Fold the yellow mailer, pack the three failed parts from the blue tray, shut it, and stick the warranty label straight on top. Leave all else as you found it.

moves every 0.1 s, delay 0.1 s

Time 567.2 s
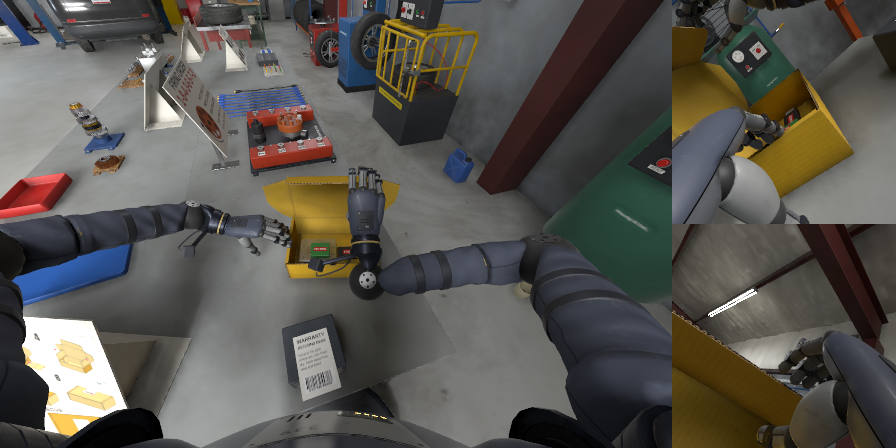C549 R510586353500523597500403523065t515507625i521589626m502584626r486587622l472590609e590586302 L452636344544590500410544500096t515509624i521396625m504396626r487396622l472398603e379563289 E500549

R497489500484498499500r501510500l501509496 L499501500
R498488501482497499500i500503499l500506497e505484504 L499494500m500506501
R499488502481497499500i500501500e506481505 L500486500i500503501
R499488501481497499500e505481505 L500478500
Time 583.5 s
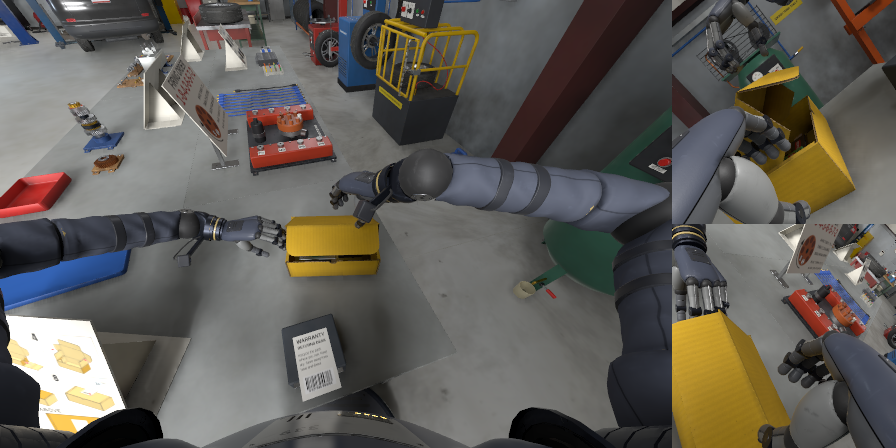C549 R505594339490599514437483576055t515512625i521582626m504581626r488582622l472584609e605556299 L456630339557582501418557499054t515488625i521419625m504419626r487418622l473416609e376560286 E500549

R483505493506517502500
R483505493506517502500
R483505494506517503500
R483506493506517503500
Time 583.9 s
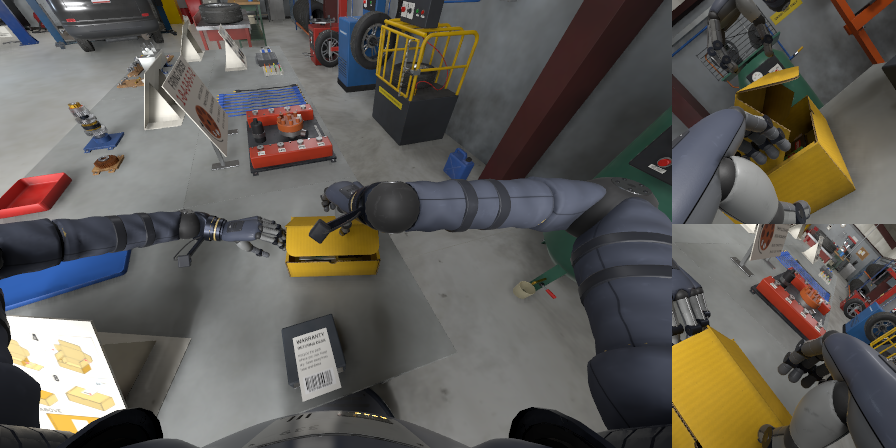C549 R498597337491597524459474587055t515512625i521582626m504581626r488582622l472584609e594560307 L456630339557582501418557499054t515488625i521419625m504419626r487418622l473416609e376560286 E500549

R483506493507517502500
R483506493507517502500
R483505494506517502500e454509510
R484505494505516502500
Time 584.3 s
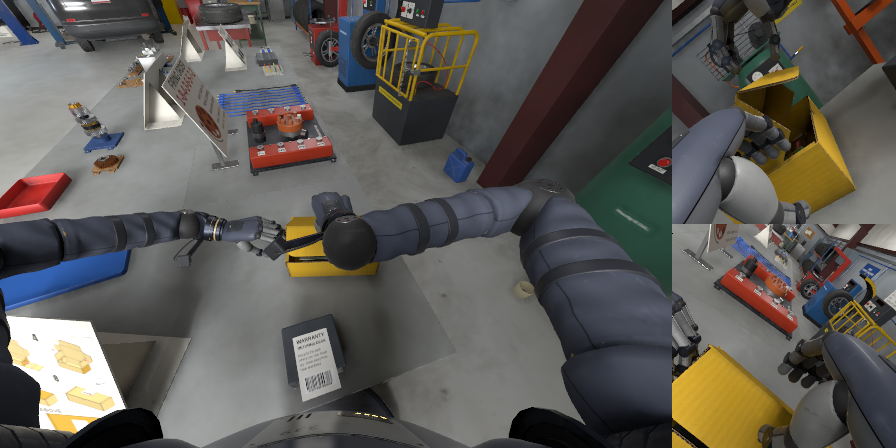C549 R491599334495593536484464592055t515512625i521582626m504581626r488582622l472584609e576566313 L456630339557582501418557499054t515488625i521419625m504419626r487418622l473416609e376560286 E500549

R490503496504510501500
hold
hold
hold
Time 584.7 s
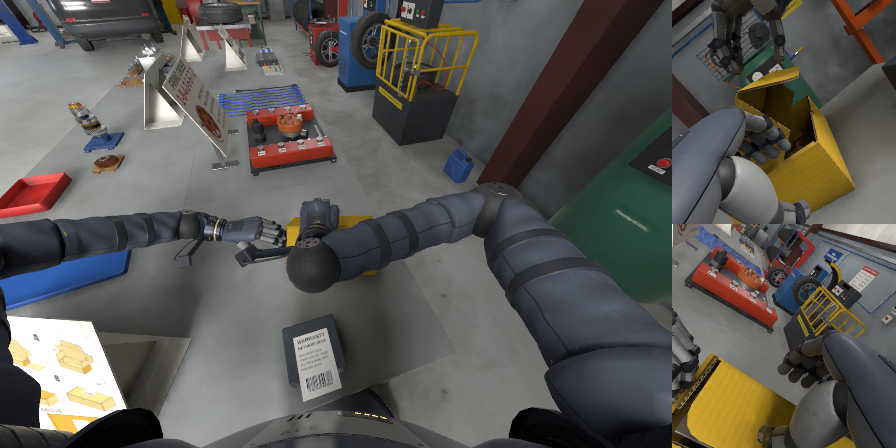C549 R487600333499591541499459591055t515512625i521582626m504581626r488582622l472584609e564568315 L456631339557582501418557499054t515488625i521419625m504419626r487418622l473416609e377560286 E500549

hold
hold
R499505503496500500500 L502506500
R500510506493500500500 L505511501
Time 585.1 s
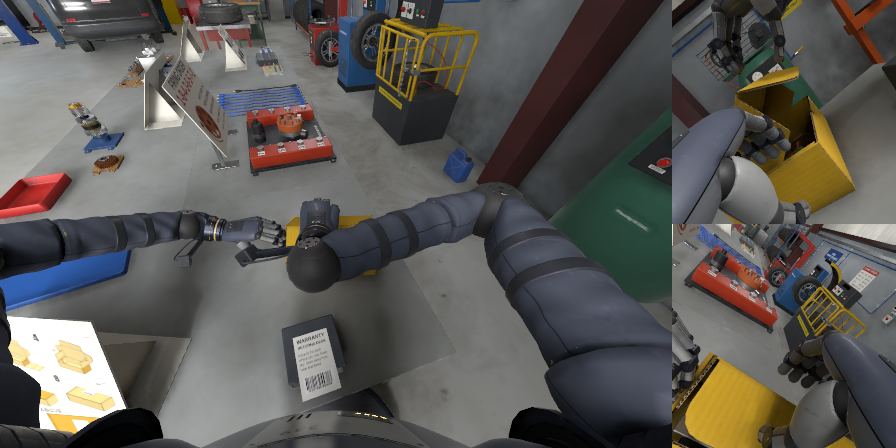C549 R487600333499591541498459591055t515512625i521582626m504581626r488582622l472584609e564568315 L456630339557582501418557499054t515488625i521419625m504419626r487418622l473416609e377560286 E500549

R500512507492500500500 L504512501
R500511507493500500500 L502510501
R500509503499500500500 L501507500
R500508500507500500500 Lm500501500
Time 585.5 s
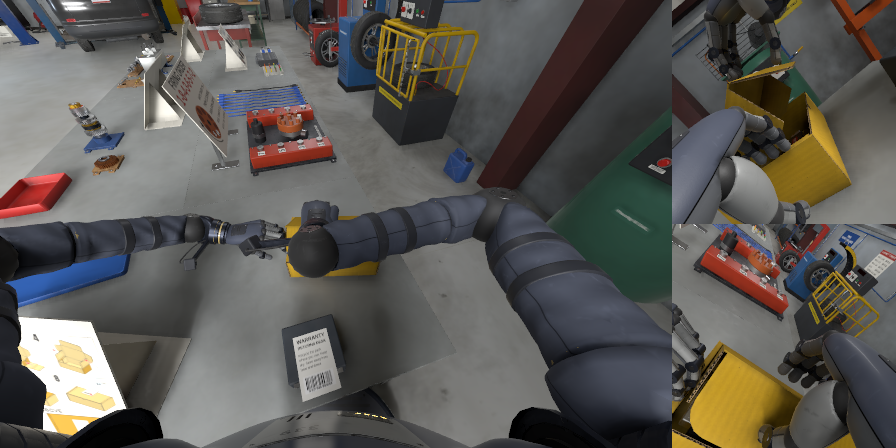C549 R486605335500595531498469595055t515512625i521582626m504581626r488582622l472584609e566571314 L457634339558581502419558499054t515488625i521419625m504418625r487418622l473416609e378563288 E500549

R500507499511500501500 L502505500
R500508500511500501500e495502500
R500510502510500500500
R500513505509500500500 Lm501502501
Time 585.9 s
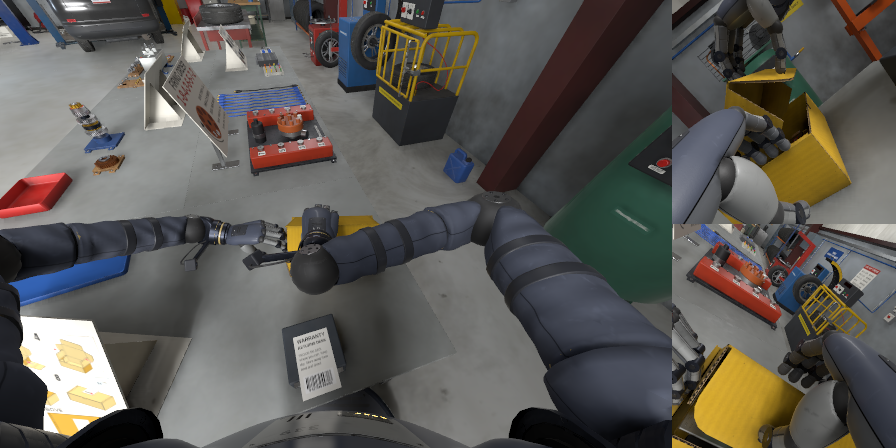C549 R486608336499590543499457590054t515512624i521582626m504581626r488582622l472584609e565572314 L457634340559581502419559499055t515488625i521418625m504417625r487418622l473416609e378563288 E500549

R501515508
R501514511500500500500 Lm501503501
R501513514493500500500
R501513515489500500500 Lm500503501
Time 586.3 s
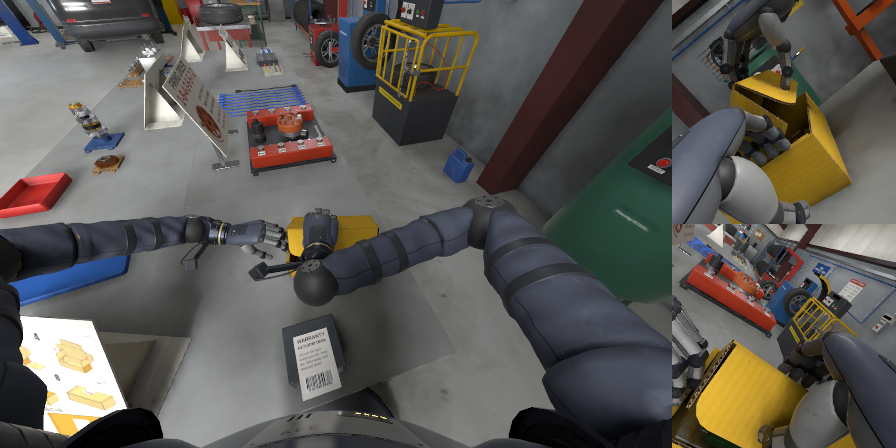C549 R486613339499587550499450587055t515512624i521582626m504581626r488582622l472584609e565575314 L457634340559581502419559499055t515488625i521418625m504417625r487418622l473416609e378563288 E500549

R501514508497500500500t500501500e502502499 Li499501500
R501516498507500500500 Lm500503501
R500516491513500500500 Lm500503501
R500514489514500501500t500503500i500499500
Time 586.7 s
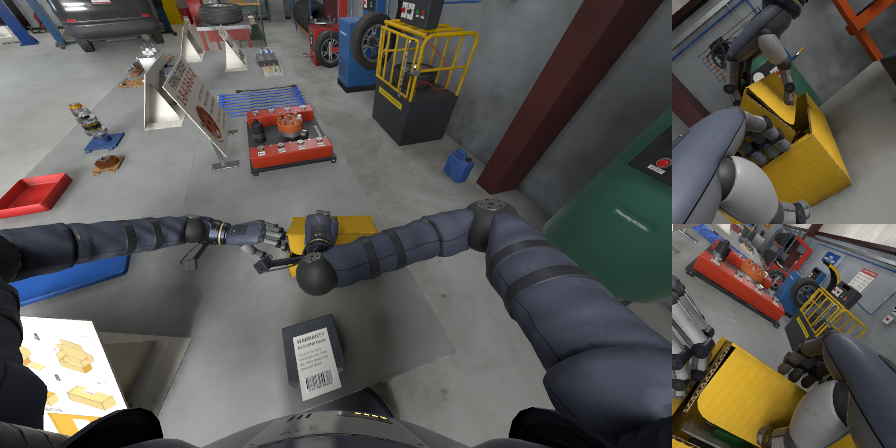C549 R486619341499589546499454589056t515510624i521582626m504581626r488582622l472584609e566577313 L457634340559581502419559499054t515488625i521419625m504418625r487418622l473416609e378563288 E500549

R501509492505500501500m500499499
R501506496494500500500t500503500 Li501500500m500504501
R500505498489500499500e504497501
R501505497487500499500t500504500i500496500m499496500e504497501
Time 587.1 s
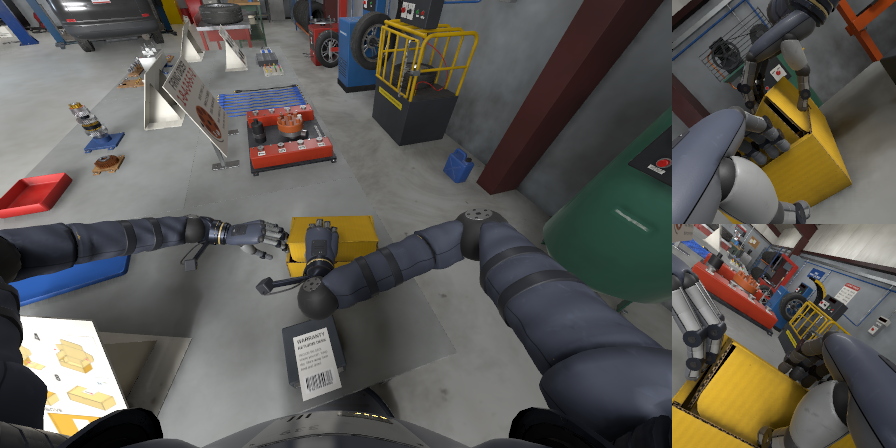C549 R486623338499585552499448585059t515511624i521584626m504584625r488582622l472584609e564580312 L457634340559581502419559499054t515488625i520419625m504418625r487418622l473416609e378563288 E500549

R501508496484500500500e507499500
R501512495482500500500t500501500i500495500m499494500 Lm500504500
R501513495484500500500t500499500m500494499
R501513495487500500500i500496499m500493499
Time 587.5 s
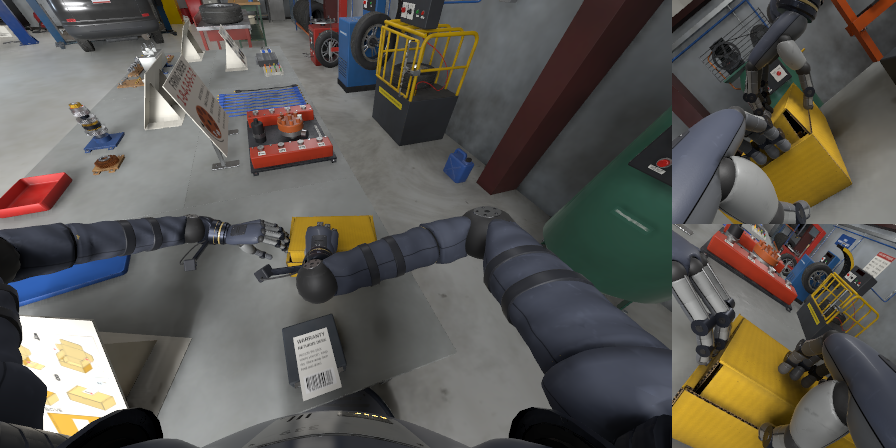C549 R486626336500595533499467595055t515514624i521582626m504585626r488582622l472584609e566580312 L457634340559581502419559499054t515488625i521419625m504418626r487418622l473416609e378563288 E500549

R500509498492500500500i500501500 Lm500504500
R500506500t500499500
R500504501498500500500
R501504500i500501500m501498500
